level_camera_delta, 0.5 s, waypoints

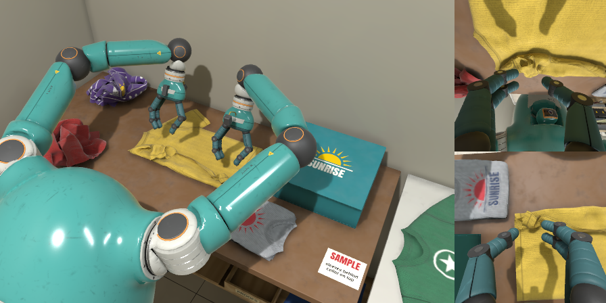R 5 815 862, -25 86 -45, -88 -1 48, 36, tips 0 -27 146, 12 26 147, -12 26 147. L -191 804 989, -22 89 -41, 88 0 -48, 37, tips 0 28 145, 12 -27 146, -12 -27 147. Base. Camera 897, 0 68 74, 100 0 0

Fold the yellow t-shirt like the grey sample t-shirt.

R507468512527500485499t500500500i500500500m500500500 L497470509527500486499t500500500i500499499m500499500 B500500500
